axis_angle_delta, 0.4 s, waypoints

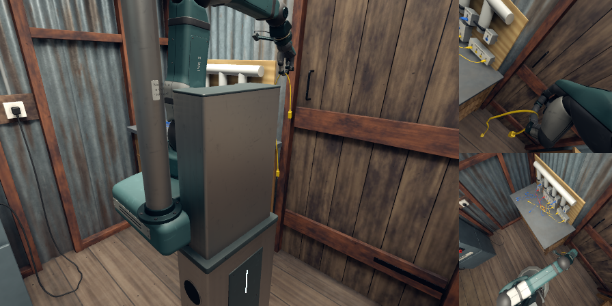R 87 -500 1262, -3 -2 -100, 6 -100 2, 0, tips 18 35 107, 20 50 108, 6 44 66. Base. Camera -464 390 1325, 65 -68 -35, -72 -69 1

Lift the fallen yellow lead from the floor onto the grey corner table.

position: 0.0 0.0 10.0; rotation: 0.18 -0.80 0.57 0.1; gripper: 0.0; thumb: 0.0 0.3 -0.1; index: 0.0 -0.2 -0.1; middle: 0.0 0.0 0.0
base: 0.0 0.0 0.0
